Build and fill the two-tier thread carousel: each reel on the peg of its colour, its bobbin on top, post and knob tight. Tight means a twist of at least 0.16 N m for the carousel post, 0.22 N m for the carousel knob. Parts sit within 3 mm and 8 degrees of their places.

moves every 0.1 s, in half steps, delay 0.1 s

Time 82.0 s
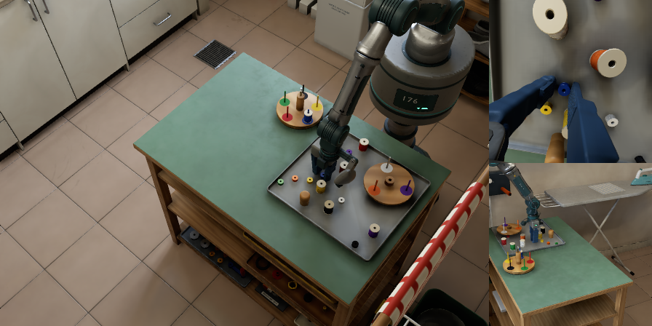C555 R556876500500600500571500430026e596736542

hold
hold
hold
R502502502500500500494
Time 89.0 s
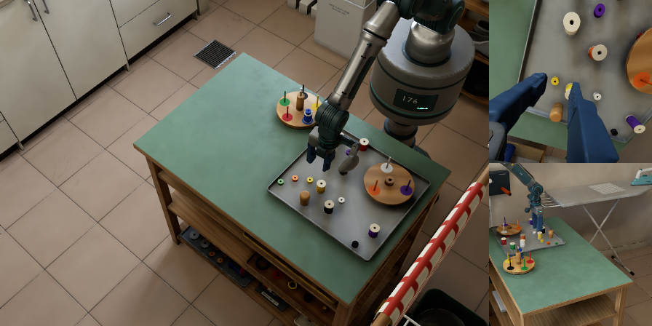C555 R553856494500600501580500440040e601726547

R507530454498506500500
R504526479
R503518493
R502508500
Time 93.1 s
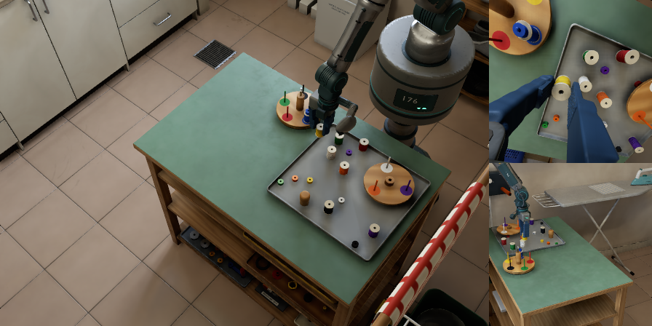C555 R556852534499600499578500437029e602712566

R508468611
R508470611
R508474609
R507478603
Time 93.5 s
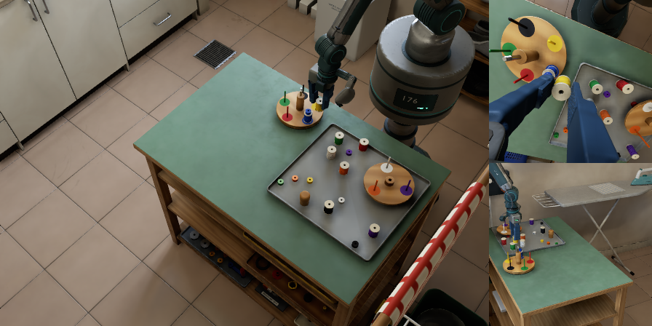C555 R558846558499600499578500437029e606704580

R505494585
R505512564
R503522536
R503520514
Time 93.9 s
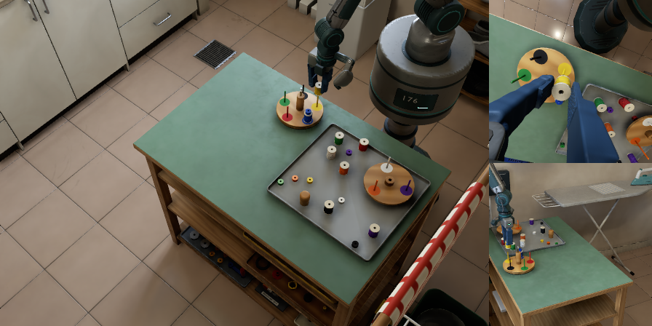C555 R559846574500600499578500437029e607701589

R503512504
hold
R502498502
hold
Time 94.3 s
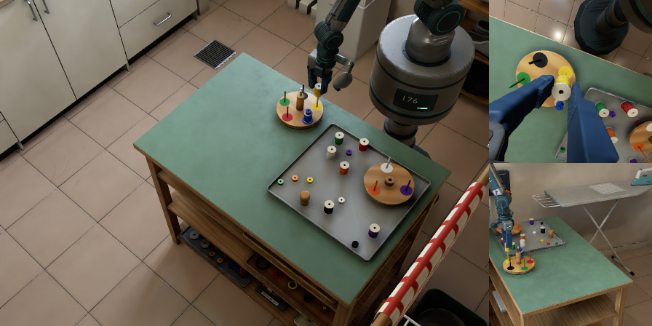C555 R559849574500600500578500437029e605702589

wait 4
R502502502
R502506502500502498500
R500510502
R500514502500500500500
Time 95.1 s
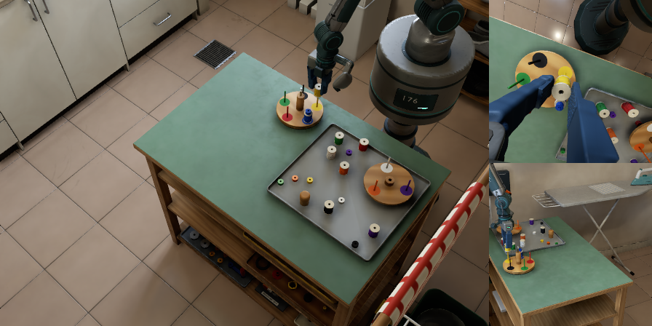C555 R559850574500600500577500437029e604703589

R502516502
R504518501
R504536501
R502552502
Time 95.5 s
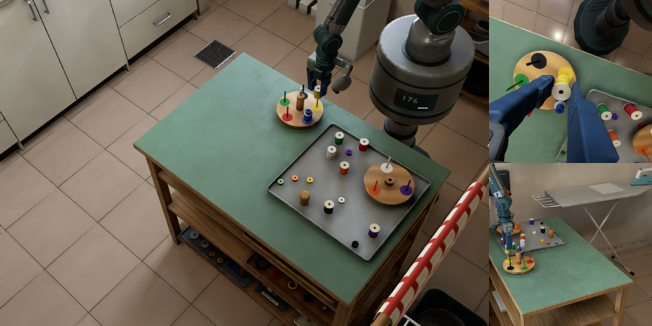C555 R559852575500600500577500437029e601705588

R500546502
R502540502
R502530500
R502520500
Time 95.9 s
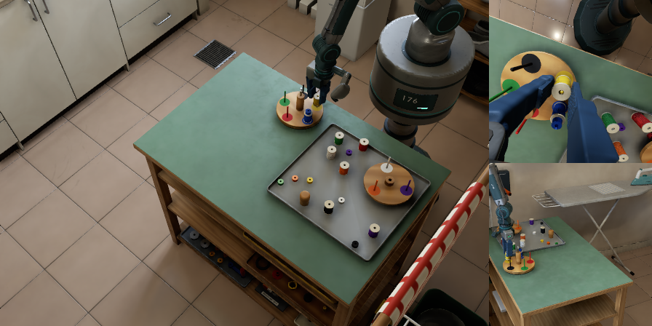C555 R559863575500600500577500436029e593711586

R502510502
R502506502
hold
hold
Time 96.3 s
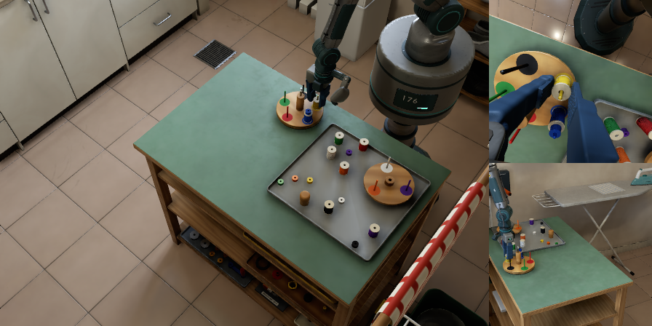C555 R559866575500600500577500437029e590713585

R502500502500500500510
R502500502500500500508
hold
hold
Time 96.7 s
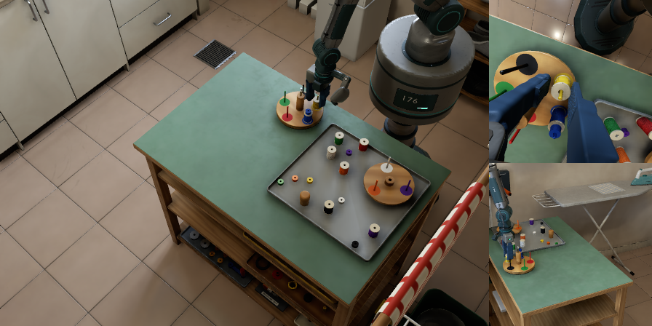C555 R559867575500600500577500437039e590713585

hold
hold
hold
hold
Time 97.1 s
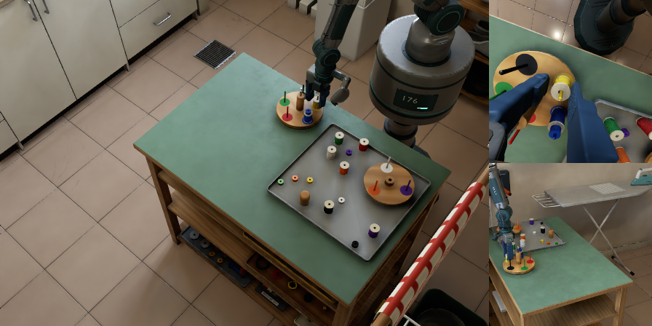C555 R559867575500600500577500437037e590714585

R502496500
R504490499
R504474499
R502454502
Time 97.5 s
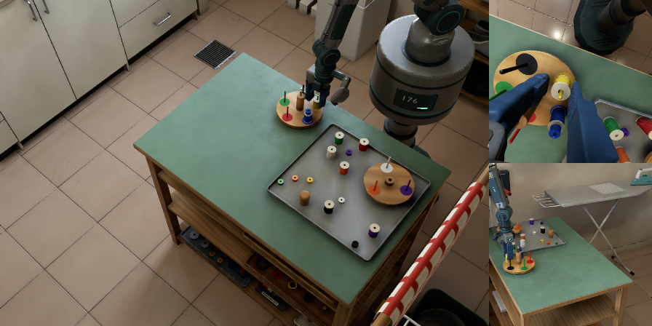C555 R559866574500600500577500437037e591713585

R502430500500502500500
R501414496
R497416476500506500500
R492430451500512500500
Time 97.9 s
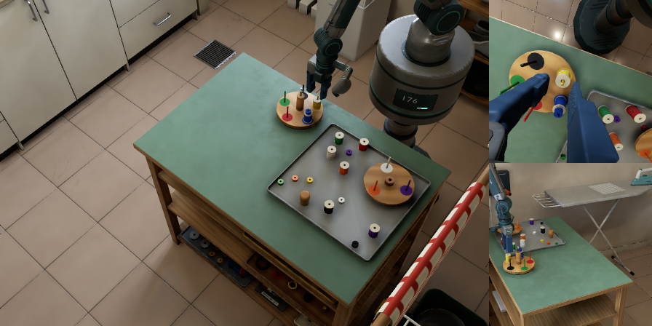C555 R559853574500600500577500436037e601705588

R486454421500516498500
R482476400500518498503
R480496392500518500500
R482506389500516500500
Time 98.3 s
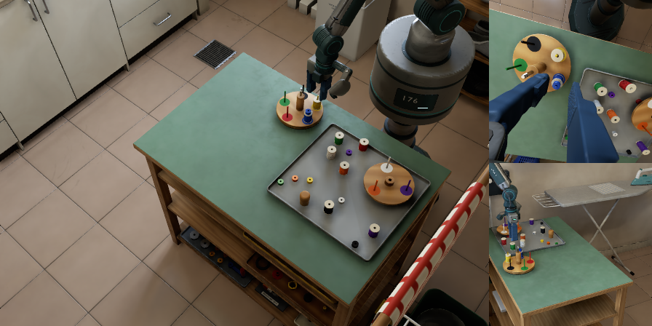C555 R556842559500600500569500428037e607702583

R482512391498514500500
R482516391498512500500
R482518391498512500500
R482518389498514500500
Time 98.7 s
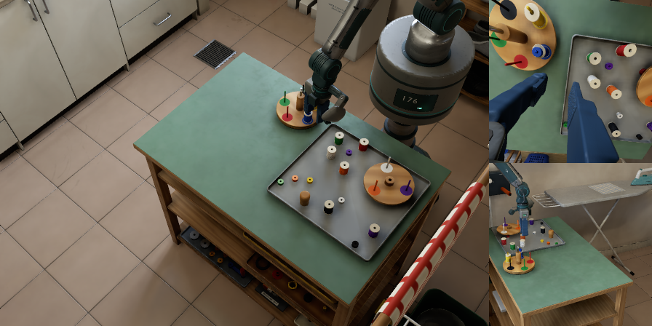C555 R551845535500600501561500421040e603709570

R480518392498514500500
R480522392496514501500
R483530397496514503500
R485538407498516502500
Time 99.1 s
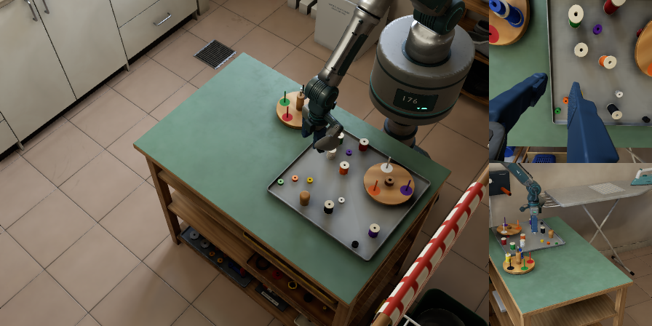C555 R547849511501600501552500415040e599720557

R488546429498514500500
R493550455498508500503
R498540480498504500503
R501526496496502503503
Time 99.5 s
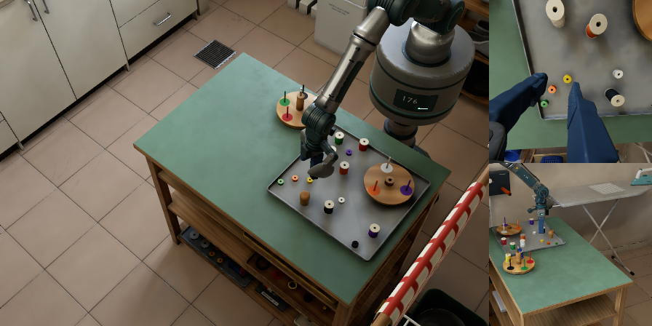C555 R544859495501600501544501410040e595732546

R500512502
R502504502
R502500500500500500500
hold
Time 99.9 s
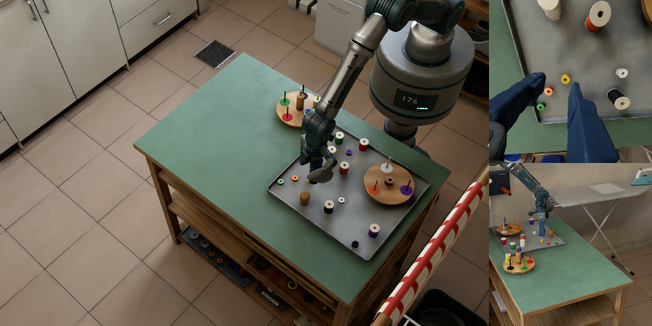C555 R544863494500600500543500410043e594735545

hold
hold
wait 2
R502516502500500500493
R502534502500500500487
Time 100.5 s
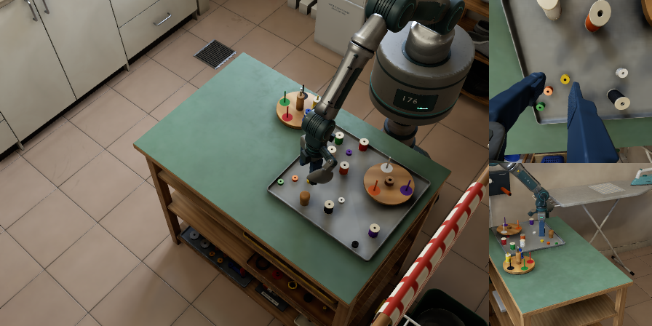C555 R544863494500600500543500410043e594735545

R500546502
R500546502500500500490
R503536504
R503524504
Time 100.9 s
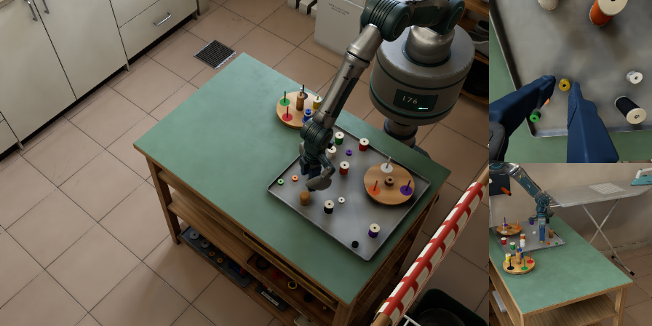C555 R543873494500600500543500410027e591741542

R503512504
R502508502
R502502502
hold
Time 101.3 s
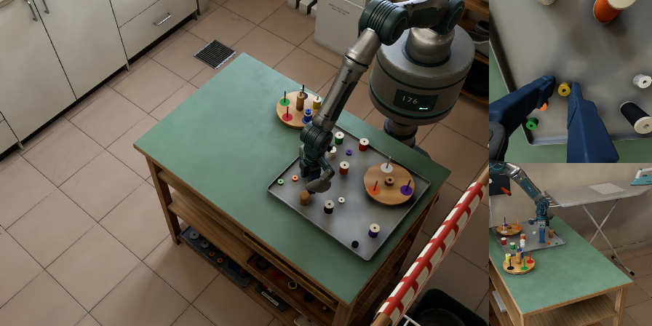C555 R543876495500600500543500410027e590744541

hold
R502498502500500500487
hold
hold
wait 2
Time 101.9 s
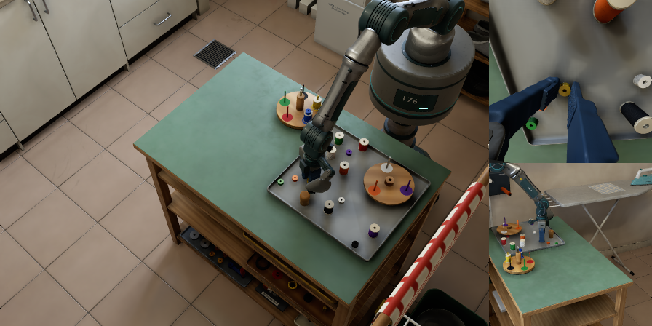C555 R543876495500600500543500410019e590744541

hold
R502498502500500500494
hold
hold
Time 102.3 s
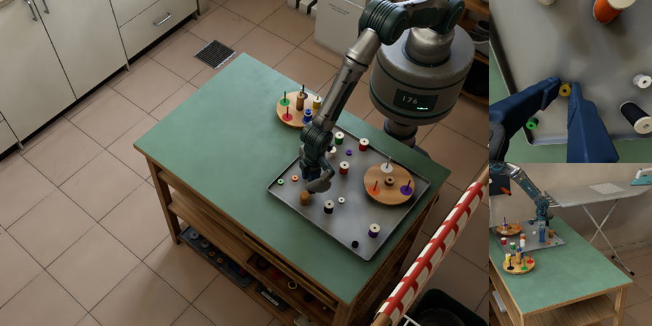C555 R543876495500600500543500410018e590744541

R504482507
R504464520
R510450547
R515450574
